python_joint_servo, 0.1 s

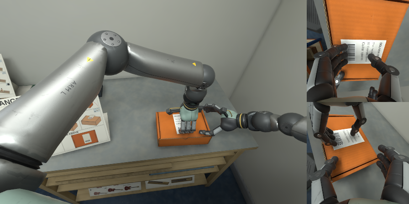R joints 77 54 -106 95 -16 19 130, 599 -119 107, 27 78 -57, 94 -8 33, 100, tips 0 -60 145, 23 57 147, 0 57 147, -23 57 147. L joints 98 -2 -117 75 -67 9 5, 565 -27 94, 8 4 -100, 95 29 9, 50, tips 0 35 145, 23 -33 147, 0 -33 147, -23 -34 147. Torso joints 809. Base. Camera 131 17 686, 66 16 -73, 24 -97 0
right.servo_j([1.352, 0.935, -1.848, 1.651, -0.286, 0.330, 2.266])
right.gripper.move(0.100)
right.move_thumb(0.000, -0.060, 0.145)
right.move_index(0.023, 0.057, 0.147)
right.move_middle(0.000, 0.057, 0.147)
right.move_ring(-0.023, 0.057, 0.147)
left.servo_j([1.706, -0.028, -2.038, 1.313, -1.164, 0.159, 0.085])
left.gripper.move(0.050)
left.move_thumb(0.000, 0.035, 0.145)
left.move_index(0.023, -0.033, 0.147)
left.move_middle(0.000, -0.033, 0.147)
left.move_ring(-0.023, -0.034, 0.147)
torso.move(0.809)
base.move(0.000, 0.000, 0.000)

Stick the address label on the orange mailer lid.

right.servo_j([1.345, 0.934, -1.853, 1.649, -0.275, 0.314, 2.246])
right.gripper.move(0.098)
right.move_thumb(0.000, -0.057, 0.145)
right.move_index(0.023, 0.058, 0.147)
right.move_middle(0.000, 0.058, 0.147)
right.move_ring(-0.023, 0.058, 0.146)
left.servo_j([1.701, -0.039, -2.044, 1.309, -1.168, 0.157, 0.087])
left.gripper.move(0.052)
left.move_middle(0.000, -0.035, 0.147)
left.move_ring(-0.023, -0.043, 0.148)
